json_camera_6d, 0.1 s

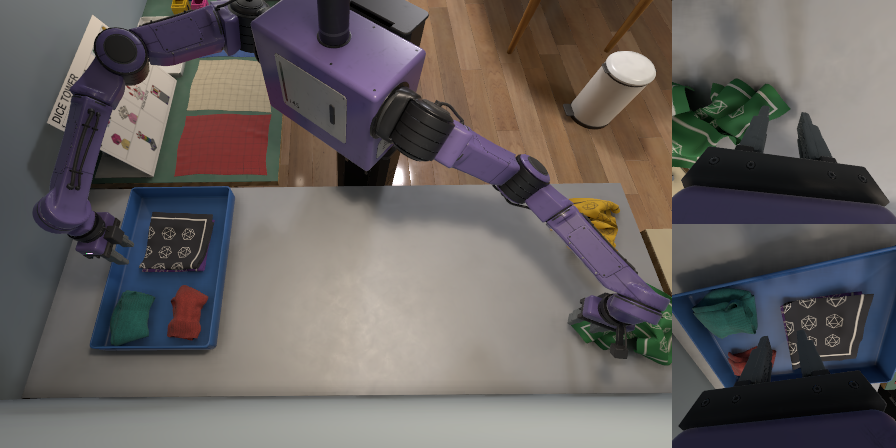R -530 70 888, 5 46 88, 0 -89 46, 37. L 629 251 903, 8 44 89, -91 -34 25, 41. Base. Camera 1757, -1 -42 -91
{"right": {"position": [-0.530, 0.070, 0.888], "rotation": [-0.999, 0.027, 0.042, -0.004, -0.886, 0.464], "gripper": 0.037}, "left": {"position": [0.629, 0.251, 0.903], "rotation": [-0.411, 0.831, -0.375, -0.908, -0.336, 0.251], "gripper": 0.041}, "base": [0.000, 0.000, 0.000]}

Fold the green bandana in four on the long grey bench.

{"right": {"position": [-0.530, 0.071, 0.888], "rotation": [-0.999, 0.027, 0.042, -0.004, -0.886, 0.464], "gripper": 0.037}, "left": {"position": [0.631, 0.261, 0.923], "rotation": [-0.410, 0.830, -0.377, -0.908, -0.335, 0.250], "gripper": 0.041}, "base": [0.000, 0.000, 0.000]}
